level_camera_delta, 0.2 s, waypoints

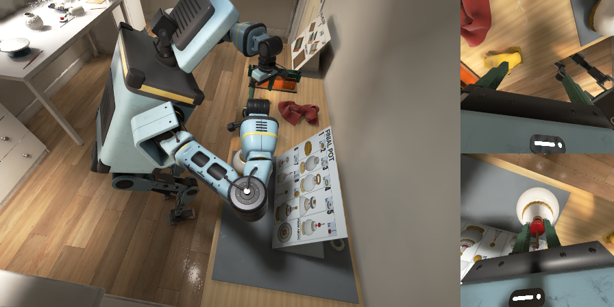R 114 687 531, 0 100 0, -37 0 93, 28. L 168 616 793, -1 100 0, -77 -1 -64, 110. Base. Camera 853, 4 81 59, 100 -5 0

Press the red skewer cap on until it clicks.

R500510500500500500492 L500500500 B500500500
